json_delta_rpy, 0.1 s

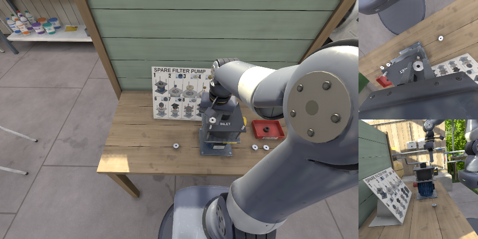R 383 43 291, -1 0 -100, 16 99 0, 25. Base. Camera 13 156 799, 59 2 -81, 4 -100 0

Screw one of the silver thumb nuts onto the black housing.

{"arm": {"position": {"x": 0.2, "y": 0.2, "z": -5.1}, "grip": 0.00}}
